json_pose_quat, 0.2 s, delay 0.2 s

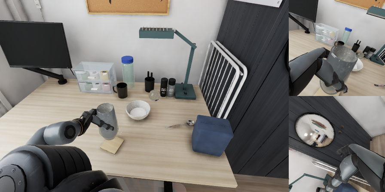R 578 -63 371, 37 93 -7, 89 -38 -24, 96, tips 17 -13 122, 29 106 124, 6 107 125, -18 107 121. L 267 528 162, 75 -20 -63, -23 -97 3, 86, tips 16 6 124, 28 -98 125, 6 -96 126, -17 -95 123. Camera 105 67 651, 51 61 -60, 77 -64 0
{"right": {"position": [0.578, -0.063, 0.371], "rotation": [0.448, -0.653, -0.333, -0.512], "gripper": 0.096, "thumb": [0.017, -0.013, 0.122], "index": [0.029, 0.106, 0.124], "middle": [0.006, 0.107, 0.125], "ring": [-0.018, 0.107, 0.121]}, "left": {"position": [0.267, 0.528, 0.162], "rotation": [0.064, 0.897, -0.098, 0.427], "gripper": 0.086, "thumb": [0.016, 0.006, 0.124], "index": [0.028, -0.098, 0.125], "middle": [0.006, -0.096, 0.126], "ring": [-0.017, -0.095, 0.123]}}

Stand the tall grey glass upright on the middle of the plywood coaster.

{"left": {"position": [0.255, 0.513, 0.135], "rotation": [0.059, 0.893, -0.087, 0.437], "gripper": 0.071, "thumb": [0.016, -0.020, 0.127], "index": [0.035, -0.088, 0.128], "middle": [0.004, -0.081, 0.125], "ring": [-0.021, -0.089, 0.123]}}
